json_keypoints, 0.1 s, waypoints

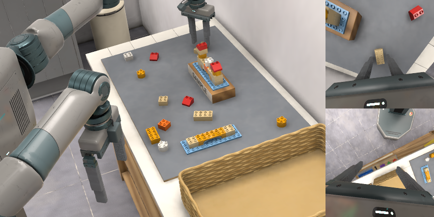R 494 -168 1039, 0 0 -100, 0 100 0, 128. L 465 836 790, 0 1 -100, -94 35 0, 50. Base. Camera 967 -985 1931, -29 74 -61, 95 27 -13
{"right": {"points": [494.3, -168.1, 1158.8, 494.0, -242.3, 1038.9, 494.1, -94.3, 1038.7]}, "left": {"points": [465.3, 835.4, 909.7, 432.0, 848.3, 789.9, 498.1, 823.9, 789.6]}, "base": [0.0, 0.0, 0.000]}

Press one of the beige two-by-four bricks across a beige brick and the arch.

{"right": {"points": [494.5, -168.7, 1158.4, 494.3, -242.7, 1038.5, 494.4, -94.7, 1038.4]}, "left": {"points": [465.1, 834.7, 894.0, 431.5, 847.7, 774.2, 497.6, 823.3, 773.7]}, "base": [-0.3, 0.5, -0.001]}
